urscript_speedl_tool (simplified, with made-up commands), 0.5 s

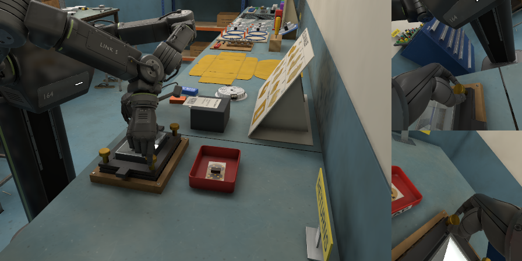R -107 397 608, 0 100 1, 2 1 -100, 11, tips 13 23 104, 12 56 105, 5 38 53, -9 36 47, -18 35 43. L -179 397 806, 0 100 0, 96 0 29, 10, tips 13 -24 104, 14 -57 105, 6 -37 53, -9 -36 47, -18 -35 42. Base. Camera 473, 0 47 88, 100 1 0

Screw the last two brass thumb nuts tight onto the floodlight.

right: speedl(in_tool([0.002, -0.001, -0.001, -0.01, 0.01, -0.75]), a=5)
right: rq_move(213)
right: set_thumb([-0.002, -0.029, 0.008])
right: set_index([-0.005, 0.031, 0.009])
right: set_middle([0.000, 0.000, 0.000])
right: set_ring([0.000, 0.000, 0.000])
right: set_little([0.000, 0.000, 0.000])
left: speedl(in_tool([0.000, 0.000, -0.001, -0.02, 0.00, -0.75]), a=5)
left: rq_move(216)
left: set_thumb([0.000, 0.026, 0.007])
left: set_index([-0.004, -0.032, 0.009])
left: set_middle([0.000, 0.000, 0.000])
left: set_ring([0.000, 0.000, 0.000])
left: set_little([0.000, 0.000, 0.000])
set_base([0.000, 0.000, 0.000])
